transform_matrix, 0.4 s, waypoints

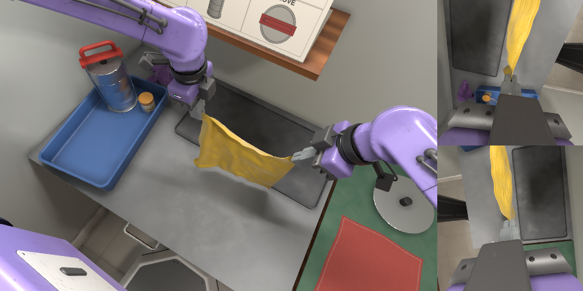R 510 -123 300, -4 42 -91, 100 10 0, 1. L 485 129 300, 1 -9 -100, -100 -10 0, 2. Base. Camera 219 -79 798, 40 22 -89, 55 -84 4
right matrix: -0.088 0.995 -0.039 0.510 0.902 0.096 0.421 -0.123 0.423 0.002 -0.906 0.300; gripper: 0.001
left matrix: 0.097 -0.995 0.008 0.485 -0.991 -0.098 -0.091 0.129 0.091 0.001 -0.996 0.300; gripper: 0.002
base: 0.000 0.000 0.000

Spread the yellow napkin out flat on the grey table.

right matrix: -0.087 0.995 -0.038 0.526 0.902 0.095 0.421 -0.123 0.423 0.002 -0.906 0.296; gripper: 0.000
left matrix: 0.097 -0.995 0.008 0.501 -0.991 -0.097 -0.091 0.132 0.091 0.001 -0.996 0.297; gripper: 0.000
